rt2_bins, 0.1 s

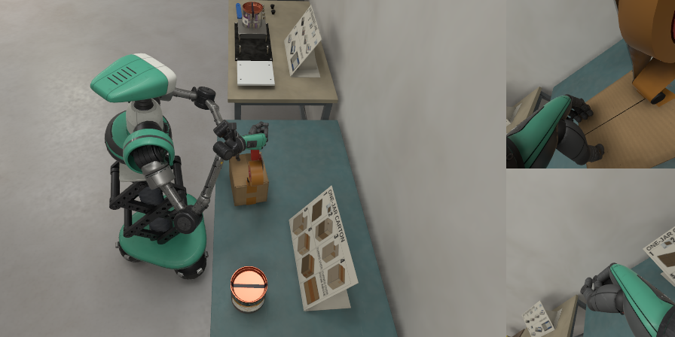R 505 -192 1211, 45 88 -15, 88 -46 -5, 0, tips 35 65 102, 20 42 64, 5 40 64, -10 37 60, -23 34 59. L 461 -110 931, 0 -1 -100, -100 1 0, 57, tips 15 -12 124, 21 -83 125, 4 -84 125, -12 -85 121, -27 -87 109. Base. Camera 194 -1206 2209, 17 62 -77, 97 -22 4

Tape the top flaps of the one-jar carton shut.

0 128 135 127 124 128 128 255 128 128 128 128 128 128 128 128 128 128 128 128 128 128 128 128 128 128 128 128 128 100 128 128 128 128 128 128 128 128 128 128 128 128 128 128 128 128 128 128
